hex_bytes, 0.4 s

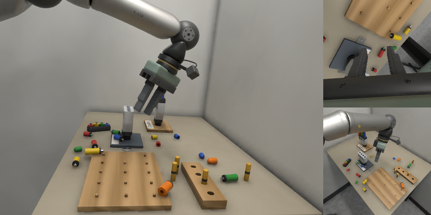R -35 142 645, -41 91 -11, -58 -35 -74, 34. Base. Camera 281, 2 20 98, 100 -10 0

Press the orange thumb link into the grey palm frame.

AFC91584E87B9C3DC5B05800800800
